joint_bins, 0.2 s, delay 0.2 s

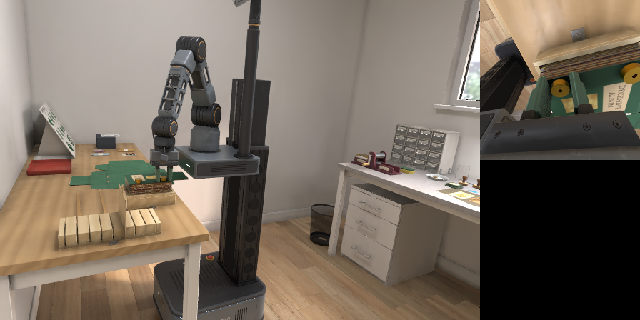R joints -43 27 127 0 26 -42, 318 244 105, 1 1 -100, 100 -8 1, 30. Torso joints 551. Base. Camera 612 1355 460, -47 -85 -23, -88 47 8

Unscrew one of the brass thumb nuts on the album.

128 128 128 127 128 215 82 128 128 128 128
